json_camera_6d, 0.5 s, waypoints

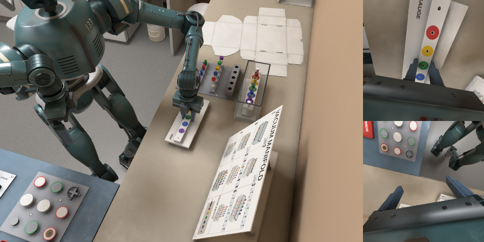R -327 8 876, 3 62 79, -15 -78 61, 110. L 28 -15 1213, 3 61 79, 93 28 -25, 28. Base. Camera 992, -4 -61 -79
{"right": {"position": [-0.327, 0.008, 0.876], "rotation": [-0.988, 0.140, -0.067, -0.151, -0.775, 0.613], "gripper": 0.110}, "left": {"position": [0.028, -0.015, 1.213], "rotation": [0.373, -0.741, 0.559, 0.927, 0.280, -0.248], "gripper": 0.028}, "base": [0.000, 0.000, 0.000]}

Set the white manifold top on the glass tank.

{"right": {"position": [-0.328, 0.008, 0.876], "rotation": [-0.988, 0.140, -0.067, -0.151, -0.775, 0.613], "gripper": 0.110}, "left": {"position": [0.067, -0.101, 1.170], "rotation": [0.365, -0.742, 0.562, 0.931, 0.272, -0.245], "gripper": 0.000}, "base": [0.000, 0.000, 0.000]}
